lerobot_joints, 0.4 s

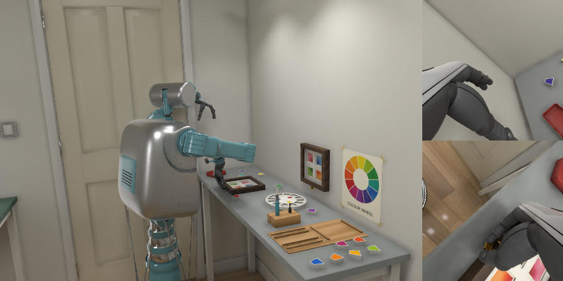R joints 83 0 -93 89 62 -84 11, 418 50 26, 5 -54 -84, 25 82 -52, 8, tips 15 32 124, 16 63 125, 7 45 63. L joints 107 60 -58 90 76 -96 26, 550 381 373, 0 0 -100, -100 0 0, 96, tips 15 12 123, 21 -106 124, 4 -106 125. Torso joints 258. Base. Camera -629 -1401 622, 55 81 -18, 82 -57 -5
{"right_j1.pos": 82.8, "right_j2.pos": -0.2, "right_j3.pos": -92.6, "right_j4.pos": 88.7, "right_j5.pos": 62.2, "right_j6.pos": -83.7, "right_j7.pos": 11.1, "right_grip.pos": 8, "right_thumb_x.pos": 15.2, "right_thumb_y.pos": 31.6, "right_thumb_z.pos": 123.9, "right_index_x.pos": 15.7, "right_index_y.pos": 63.5, "right_index_z.pos": 125.5, "right_middle_x.pos": 6.7, "right_middle_y.pos": 45.1, "right_middle_z.pos": 63.2, "left_j1.pos": 106.9, "left_j2.pos": 60.0, "left_j3.pos": -57.6, "left_j4.pos": 90.3, "left_j5.pos": 75.6, "left_j6.pos": -95.9, "left_j7.pos": 25.5, "left_grip.pos": 100, "left_thumb_x.pos": 15.2, "left_thumb_y.pos": 12.0, "left_thumb_z.pos": 123.1, "left_index_x.pos": 21.2, "left_index_y.pos": -105.7, "left_index_z.pos": 124.2, "left_middle_x.pos": 4.1, "left_middle_y.pos": -106.2, "left_middle_z.pos": 125.3, "t1.pos": 258.0, "forward.pos": 0.0, "left.pos": 0.0, "turn_left.pos": 0.0}

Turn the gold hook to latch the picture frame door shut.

{"right_j1.pos": 75.8, "right_j2.pos": 17.1, "right_j3.pos": -90.0, "right_j4.pos": 109.3, "right_j5.pos": 45.3, "right_j6.pos": -66.1, "right_j7.pos": 18.8, "right_grip.pos": 8, "right_thumb_x.pos": 15.4, "right_thumb_y.pos": 30.8, "right_thumb_z.pos": 123.9, "right_index_x.pos": 15.6, "right_index_y.pos": 64.0, "right_index_z.pos": 125.8, "right_middle_x.pos": 6.8, "right_middle_y.pos": 42.9, "right_middle_z.pos": 67.4, "left_j1.pos": 106.9, "left_j2.pos": 60.0, "left_j3.pos": -57.6, "left_j4.pos": 90.3, "left_j5.pos": 75.6, "left_j6.pos": -95.9, "left_j7.pos": 25.5, "left_grip.pos": 100, "left_thumb_x.pos": 15.2, "left_thumb_y.pos": 12.0, "left_thumb_z.pos": 123.1, "left_index_x.pos": 21.2, "left_index_y.pos": -105.7, "left_index_z.pos": 124.2, "left_middle_x.pos": 4.1, "left_middle_y.pos": -106.2, "left_middle_z.pos": 125.3, "t1.pos": 258.0, "forward.pos": 0.0, "left.pos": -0.2, "turn_left.pos": 0.0}
